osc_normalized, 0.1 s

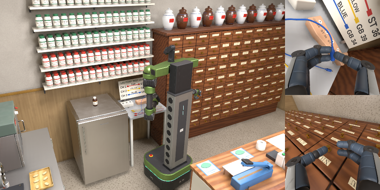R 223 -710 55, 17 -64 -75, 8 77 -64, 20, tips 0 -19 130, 12 18 131, -12 18 131. L 503 -99 114, 85 -3 -52, 36 -68 64, 4, tips 0 11 127, 12 -10 129, -12 -10 130. Base. Camera -1659 1605 1385, 73 -54 -41, -60 -80 0

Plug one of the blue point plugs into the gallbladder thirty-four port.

[0.000, 0.000, 0.000, 0.000, 0.000, 0.000, 0.68, 0.000, 0.000, 0.000, 0.000, 0.000, 0.000, 0.000, 0.000, 0.000, 0.057, 0.070, -0.004, 0.132, -0.103, -0.041, 1.00, 0.000, 0.000, 0.000, 0.000, 0.000, 0.000, 0.000, 0.000, 0.000, 0.000, 0.000, 0.000]
